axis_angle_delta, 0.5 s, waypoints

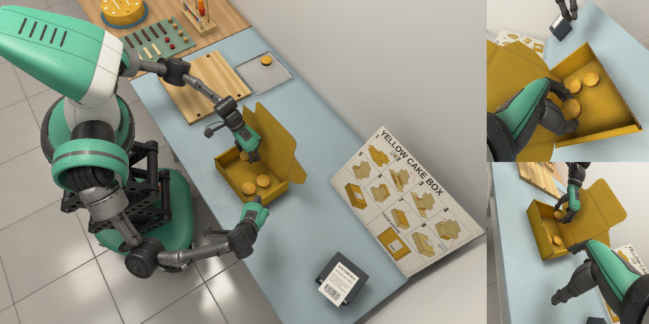R 491 -341 910, 18 8 -98, 34 93 14, 96, tips 15 -12 123, 23 104 125, 6 106 125, -10 40 66, -21 39 60. L 514 -69 850, 5 5 -100, -60 80 1, 42, tips 15 -13 124, 24 -70 125, 6 -71 125, -10 -42 57, -22 -41 52. Base. Camera 412 -706 1965, 7 48 -88, 99 -15 -1

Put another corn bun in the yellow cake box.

right position: 0.0 0.1 0.0; rotation: 0.98 0.04 0.21 0.1; thumb: 0.0 0.0 0.0; index: 0.0 0.2 0.0; middle: 0.0 0.0 0.0; ring: 0.0 0.0 0.1; little: 0.0 0.0 0.0
left position: 0.5 -0.3 -7.0; rotation: -0.06 -0.04 -1.00 1.3; gripper: 2.7; thumb: 0.0 -0.7 -0.1; index: 0.0 0.3 -0.1; middle: 0.0 0.3 -0.1; ring: -0.1 0.0 0.0; little: 0.1 0.1 0.1
base: 0.0 0.0 0.0
